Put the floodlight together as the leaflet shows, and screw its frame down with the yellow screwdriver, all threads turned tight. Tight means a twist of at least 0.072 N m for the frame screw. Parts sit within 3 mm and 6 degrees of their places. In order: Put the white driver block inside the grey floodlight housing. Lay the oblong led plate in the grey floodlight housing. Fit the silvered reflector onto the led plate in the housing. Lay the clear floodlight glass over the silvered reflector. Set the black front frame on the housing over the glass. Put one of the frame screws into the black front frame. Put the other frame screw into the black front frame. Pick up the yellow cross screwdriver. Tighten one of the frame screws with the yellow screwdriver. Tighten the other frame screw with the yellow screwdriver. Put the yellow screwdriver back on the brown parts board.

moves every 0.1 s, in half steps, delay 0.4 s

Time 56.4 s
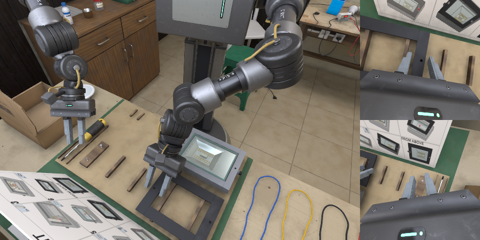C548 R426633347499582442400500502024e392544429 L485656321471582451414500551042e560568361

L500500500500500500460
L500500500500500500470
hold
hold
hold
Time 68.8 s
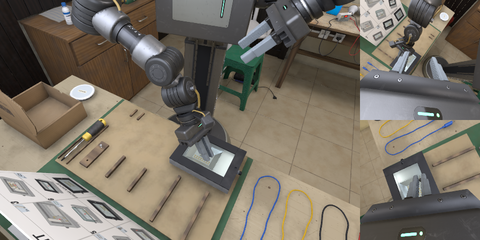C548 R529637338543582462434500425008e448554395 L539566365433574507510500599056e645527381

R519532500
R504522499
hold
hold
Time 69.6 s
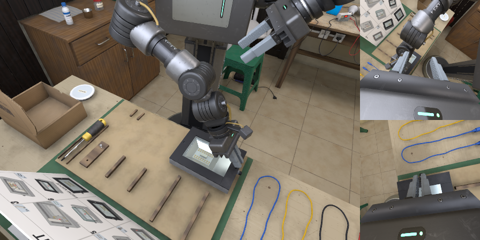C548 R550643337549582471449500414008e471562394 L539566366433574507510500599056e645527381

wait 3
R498506499
R498512499
R498514499
R500512500
R500510500
R500510500
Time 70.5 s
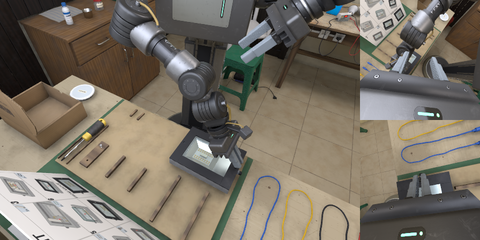C548 R550644337549582471449500414008e471562394 L539566366433574507510500599056e645527381

hold
R500502500
hold
hold
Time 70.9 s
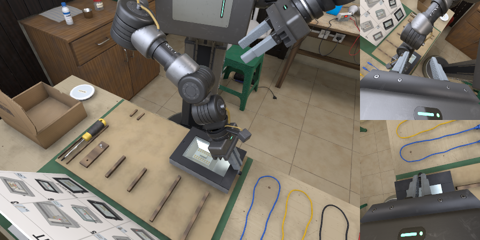C548 R550646337549582471449500414008e471564394 L539566366433574507510500599056e645527381

hold
R500504500
R500508500
hold
R500502500
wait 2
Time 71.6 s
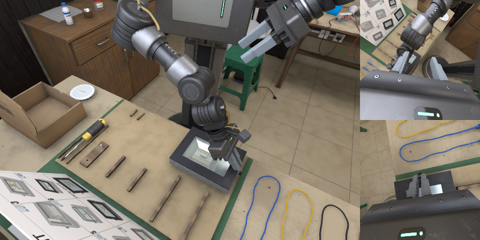C548 R550647337549582471449500414008e472564394 L539566366433574507510500599056e645527381

R500502500500500500512
hold
hold
hold
hold
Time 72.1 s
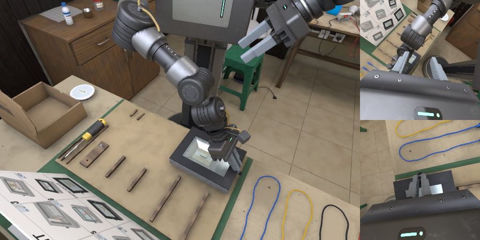C548 R550648337549582471449500414008e472565394 L539566366433574507510500599056e645527381

hold
R498486499
R496466501500500500518
R484444505500504500500
R463438511500510500500
R430456516500518500500e422452501
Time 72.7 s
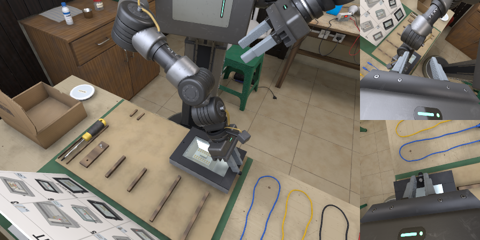C548 R550648337549582471449500414020e472565394 L539566366433574507510500599056e645527381

R402480520500526500500
R386498523500530500500
R383500524500530500500
R383500524500530500500
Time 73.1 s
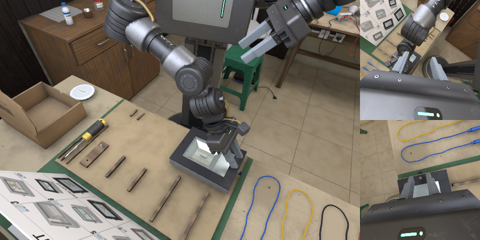C548 R547639338548582469446500416037e466558393 L539566365433574507510500599056e645527381

R385500525502530501500
R385500525502530501500e414490528
R385500525500530500500e416486533
R383502524500530500500e420486536
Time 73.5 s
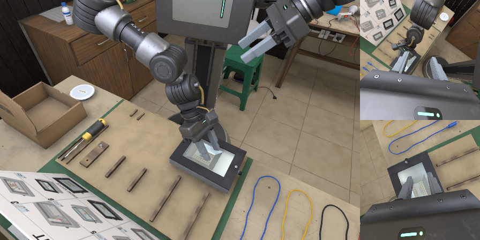C548 R526637342542582460431500427038e447553395 L539566365433574507510500599056e645527381

R385502527500530500500
R385500525500530500500
R383500526502530501500
R383502524502530501500
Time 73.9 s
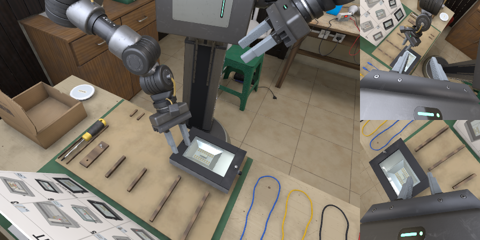C548 R503636346533582452418500443038e428551401 L539566366433574507510500599056e645527381

R383500526500532500500e435490549
R383502526500532500500
R383500526499530502500
R385500527501530503500
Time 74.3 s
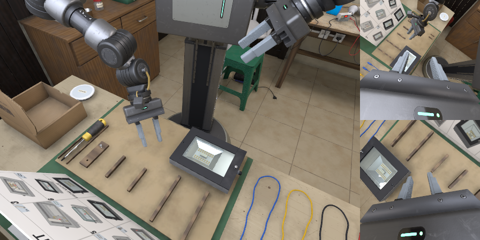C548 R480636351523582447408501461038e413550409 L539566366433574507510500599056e645527381

R387502526500530500500
R401520523500526500500e455510549
R421540519500520500500
R453544510500512500500
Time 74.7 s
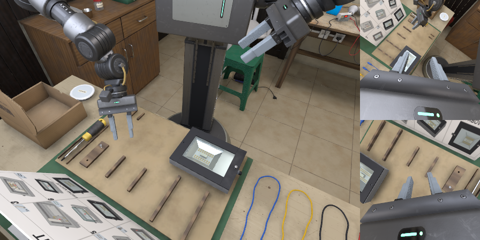C548 R457637356511582443402500482038e400549419 L539566366433574507510500599056e645527381

R482538505
R497524501
hold
hold
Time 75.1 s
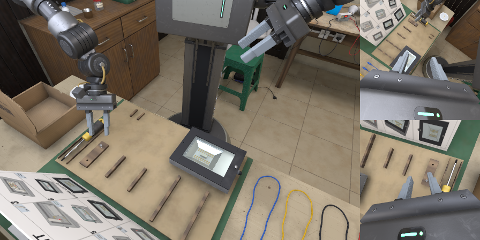C548 R437640361501582442400500499038e390551429 L539566366433574507510500599056e645527381

hold
hold
hold
hold
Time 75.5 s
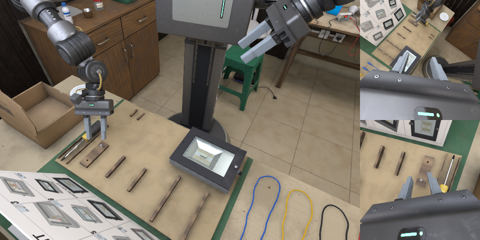C548 R435646361500582442400501502038e389555430 L539566365433574507510500599056e645527381

R503510499499500502486
R503524499
R503540499
R503544499
R501540498
R500528500
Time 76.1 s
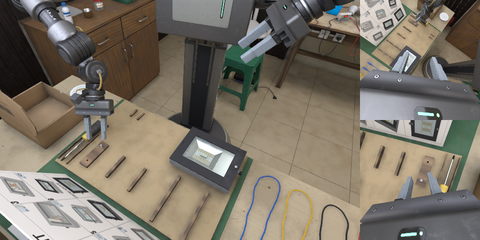C548 R435646361499582442400500502038e389556430 L539566366433574507510500599056e645527381

R500514500
hold
hold
hold
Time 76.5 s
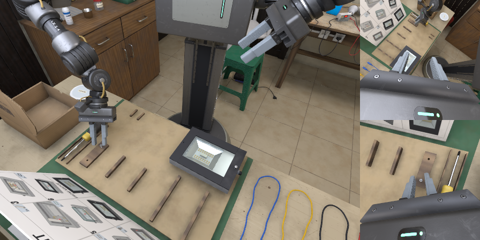C548 R436654361499582442400500502024e390561429 L539566365433574507510500599056e645527381

R499500502502500501476
hold
R500498500500500500500
hold
hold
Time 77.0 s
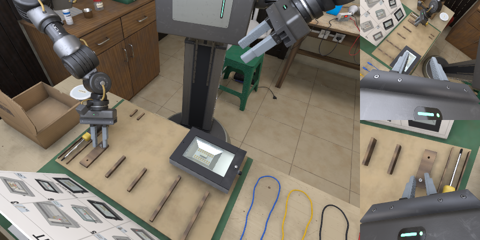C548 R435656361499582442400500502024e390563429 L539566366433574507510500599056e645527381

hold
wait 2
R500484500
R500462500e501464498
R503430499e498446499
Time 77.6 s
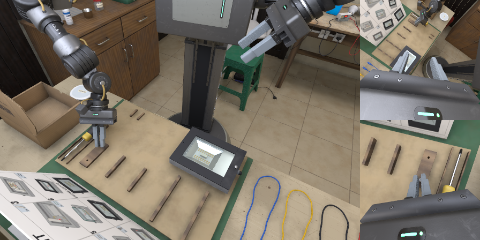C548 R435656361499582442400500502008e390563429 L539566366433574507510500599056e645527381

R513412500e503436497
R544420499e524440476
R580444498e556448442
R607474498
R618490497
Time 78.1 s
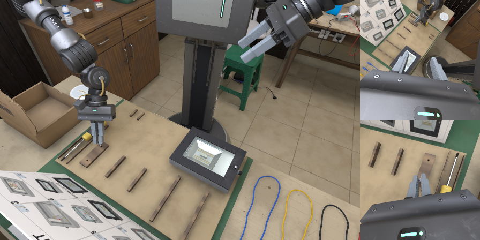C548 R436649361499582442400500501008e390557429 L539565366433574507510500599056e645527381

R620500498
R622500498
R620500500e626490426
R622500498
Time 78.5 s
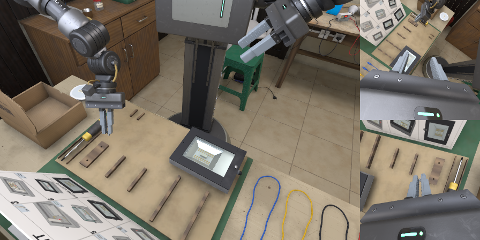C548 R449637361499582442400500501008e399547420 L539565366433574507510500599056e645527381

R622500498
R620500498
R618500499
R611502501
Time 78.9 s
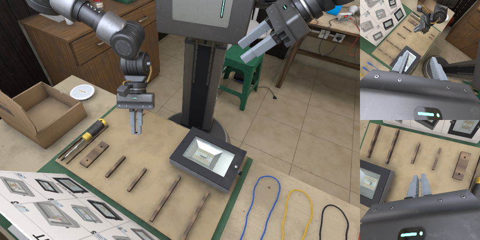C548 R472637360499582442400500502008e421546405 L539566366433574507510500599056e645527381

R584516501e588514486
R551530499e555522492
R521534500
R506524502
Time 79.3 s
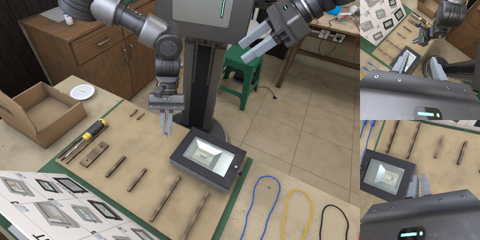C548 R496637360499582443400500502008e446546396 L539566365433574507510500599056e645527381

R497512501
hold
R500500500
hold
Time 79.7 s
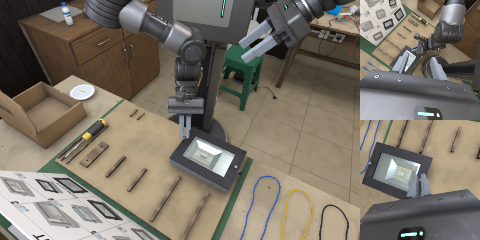C548 R509641360499582443400499502008e459550394 L539566366433574507510500599056e645527381

hold
hold
hold
hold
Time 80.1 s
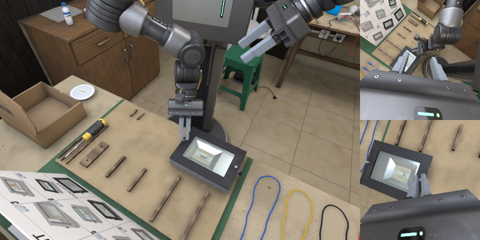C548 R508643360499582442400500502008e459551394 L539566366433574507510500599056e645527381

hold
R500506500
R500510500
R500514500
R500512500
R499510502
R499508502
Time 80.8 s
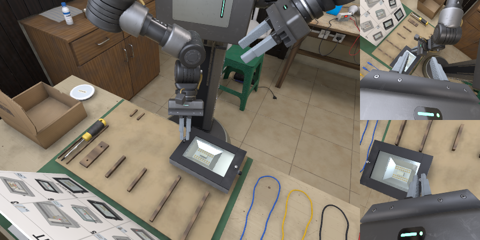C548 R508643360499582442400500502008e459552394 L539566366433574507510500599056e645527381

hold
hold
hold
hold
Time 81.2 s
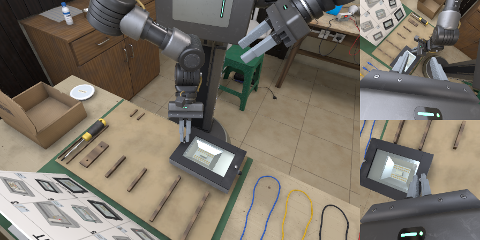C548 R508646360499582443400500502008e459554394 L539566366433574507510500599056e645527381

hold
R500504500
R500508500
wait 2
R500500500
hold
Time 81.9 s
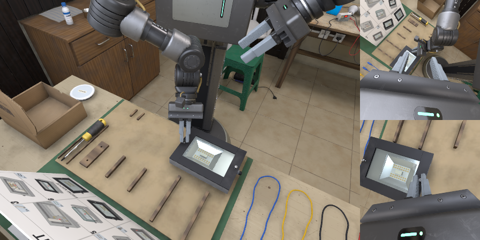C548 R508647360499582442400500502008e459555394 L539566366433574507510500599056e645527381

hold
R500500500500500500512
hold
hold
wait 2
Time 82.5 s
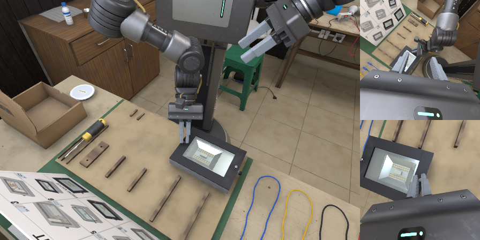C548 R508647360499582443400500502008e459555394 L539566366433574507510500599056e645527381

hold
R500482500 L491508503
R496462501500500500522 L477518507
R476446503504504499500 L458530514
R447444509511510497500 L445538516
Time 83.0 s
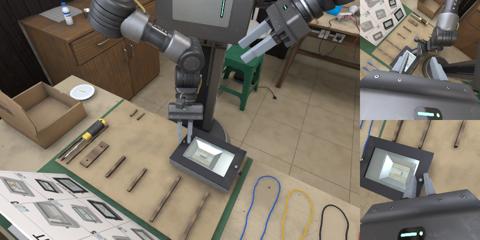C548 R508648360499582443400500502020e459555394 L539566366433574507510500599056e645527381

R412462512516516495500 L437544520
R388486517521518492500e394474524 L440542519
R374502520523520493500 L453534515
R374504520525520493500 L470522509
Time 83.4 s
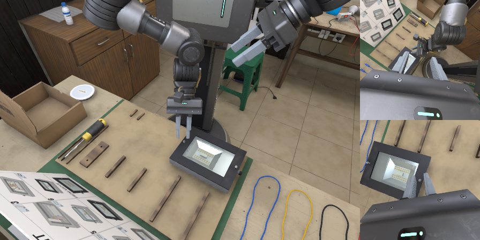C548 R506640361498583444400500503028e457550394 L534570367433574507510500599056e642527378

R376504520525520493500 L486510506
R380504521525520493500
R378504521523522493500
R376502520523522493500e414494555
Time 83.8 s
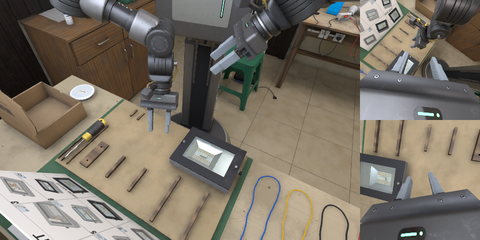C548 R484637364496590457401503516042e438544398 L523578370434575507511500599056e633529372

R376502520523522493500
R378502521525520493500
R378502521525520493500
R381504519523520493500
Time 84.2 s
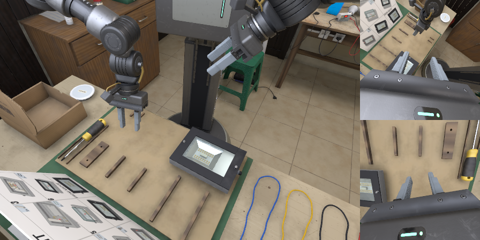C548 R460638368495596473405504530042e416544408 L522578371433574507510500599056e631530370

R392520519521518494500
R411536516518516495500
R446544511
R478540504504504501500
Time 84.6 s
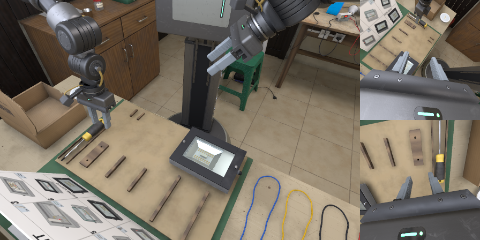C548 R436638371498599490410502544042e401544418 L522578371433574507510500599056e631530370

R497526501
hold
hold
hold
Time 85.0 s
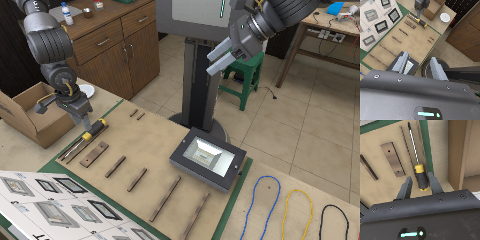C548 R420645374500600500414500552042e396548423 L522578371433574507510500599056e631530370

L500500500
hold
hold
R500512500
R501526498e504510495
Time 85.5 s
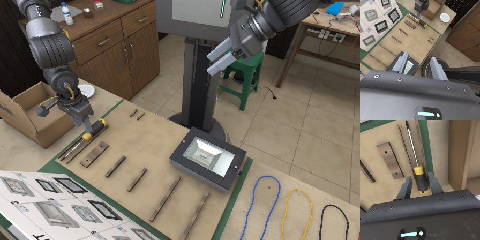C548 R420647374500600500415500552042e396550423 L522578371433574507510500599056e631530370

R501540498
R501544496501500498500
R503540499
R502530501
hold
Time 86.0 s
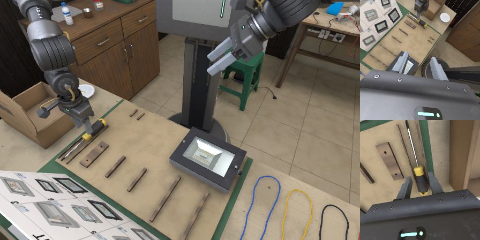C548 R421650374499600500415500552042e397552422 L522578371433574507510500599056e631530370

R499504502
hold
hold
R500500500500500500460
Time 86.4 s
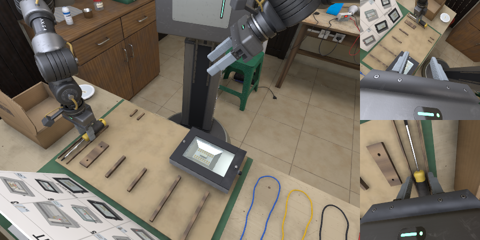C548 R421657373500600500415500552042e398556421 L522578370433574507510500599056e631530371

R500500500500500500460
R500500500500500500460
hold
R500500500500500500473
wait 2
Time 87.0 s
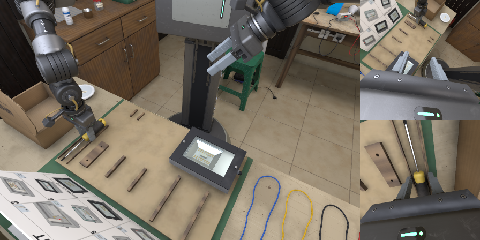C548 R421658373500600500415500552041e398557421 L522578371433574507510500599056e631530371

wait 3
R500482500
R502462501
R506432500501502498500
R515412500501506496500
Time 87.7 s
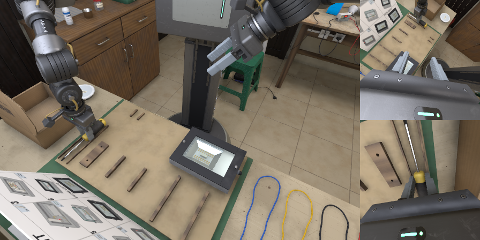C548 R421658373500600500415500552027e398557421 L522578371433574507510500599056e631530371

R537404501503514490500
R560410502505522483500e503452505
R575428500507530479500
R580446500505532476500
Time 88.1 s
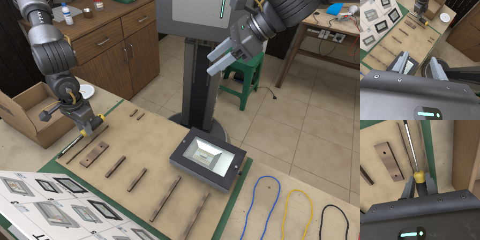C548 R421649373501600500415501553027e397553422 L522578371433574507510500599056e631530371

R584458501505532476500
R584462501506532475500
R584464501506532475500
R584464499506534475500
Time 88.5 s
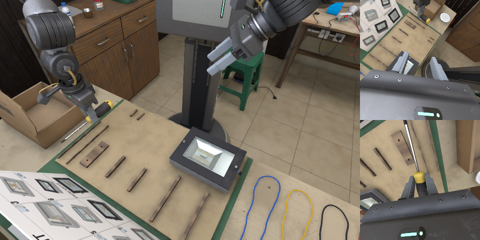C548 R433633374512599502425508566027e397544423 L522578371433574507510500599056e631530370

R584462499503534476500
R582462498503532476500
R582460498503532476500e497510501
R582460498506532475500e498510499
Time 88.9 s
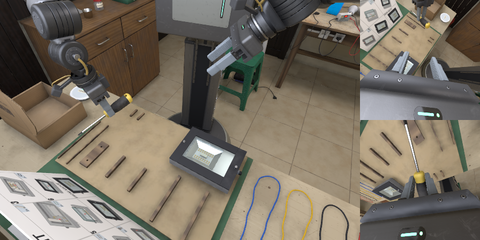C548 R450625374529596501444516581027e396545423 L522578371433574507510500599056e631530370

R583460496506532475500e503510497
R585462497506532475500e499520496
R582462498505532476500e504520493
R580460498505532476500e505520491
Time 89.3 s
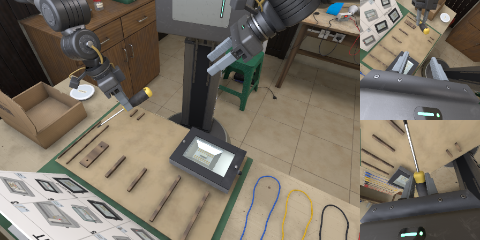C548 R466618374543590495466521592027e396547423 L522578371433574507510500599056e631530370

R580462498503532476500e507520490
R581460496503532476500e513520485
R576462497505532476500e514518483
R568466496505528478500e518514483
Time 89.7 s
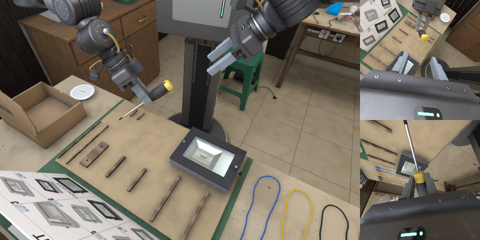C548 R482610373555582488491520597027e396550422 L522578371433574507510500599056e631530370

R551474497503522484500e515508486
R534482498502514488500e511504491
R516490501
hold
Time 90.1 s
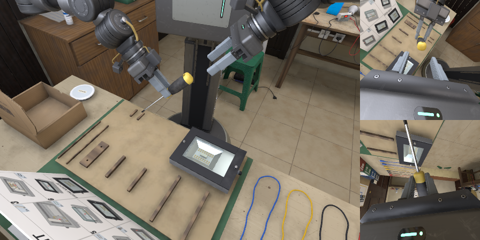C548 R497603372564574477515517597027e399553419 L522578371433574507510500599056e631530370

hold
hold
R500500500
hold
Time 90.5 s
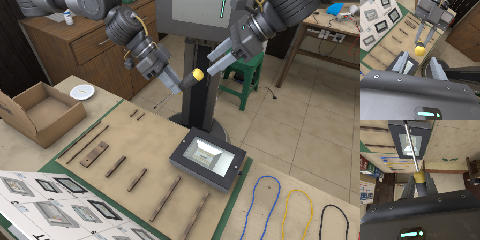C548 R504600372567569473525514596027e401554417 L522578371433574507510500599056e631530370

hold
L491510501
L479522502
L463542505500498500500
L452552506e450516474
L450558507500498500500
L450554505500498500500
